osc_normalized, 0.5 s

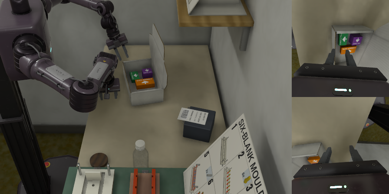R 369 -91 138, 1 34 -94, -100 5 1, 57. L 489 225 151, 29 -22 -93, 95 -1 30, 31. Base. Camera 315 -1369 1174, 14 76 -64, 98 -20 -2

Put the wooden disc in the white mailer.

[-0.014, -0.004, 0.005, 0.001, -0.006, 0.000, -0.03, -0.014, -0.004, 0.008, 0.001, -0.006, 0.000, 0.43, -0.006, -0.002, 0.000]
